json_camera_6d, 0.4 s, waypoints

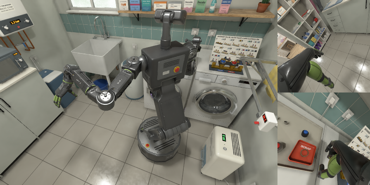R 607 -424 1472, 4 73 68, 56 -58 59, 30, tips 15 16 107, 16 78 107, 6 43 74, -10 40 66, -21 39 60. L -478 48 887, 6 72 69, 80 -45 40, 96, tips 15 12 123, 21 -106 124, 4 -106 125, -13 -107 122, -28 -104 102. Base. Camera 1700, -5 -73 -68
{"right": {"position": [0.607, -0.424, 1.472], "rotation": [-0.826, -0.359, 0.435, 0.562, -0.583, 0.587], "gripper": 0.030, "thumb": [0.015, 0.016, 0.107], "index": [0.016, 0.078, 0.107], "middle": [0.006, 0.043, 0.074], "ring": [-0.010, 0.040, 0.066], "little": [-0.021, 0.039, 0.060]}, "left": {"position": [-0.478, 0.048, 0.887], "rotation": [-0.602, -0.523, 0.603, 0.796, -0.450, 0.404], "gripper": 0.096, "thumb": [0.015, 0.012, 0.123], "index": [0.021, -0.106, 0.124], "middle": [0.004, -0.106, 0.125], "ring": [-0.013, -0.107, 0.122], "little": [-0.028, -0.104, 0.102]}, "base": [0.000, 0.000, 0.000]}

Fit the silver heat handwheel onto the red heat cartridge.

{"right": {"position": [0.462, -0.447, 1.545], "rotation": [-0.831, -0.354, 0.429, 0.555, -0.586, 0.590], "gripper": 0.030, "thumb": [0.015, 0.015, 0.107], "index": [0.016, 0.078, 0.107], "middle": [0.006, 0.043, 0.075], "ring": [-0.010, 0.040, 0.066], "little": [-0.021, 0.039, 0.060]}, "left": {"position": [-0.479, 0.048, 0.888], "rotation": [-0.602, -0.524, 0.602, 0.796, -0.450, 0.404], "gripper": 0.096, "thumb": [0.015, 0.012, 0.123], "index": [0.021, -0.106, 0.124], "middle": [0.004, -0.106, 0.125], "ring": [-0.013, -0.107, 0.122], "little": [-0.028, -0.104, 0.102]}, "base": [0.000, 0.000, 0.000]}
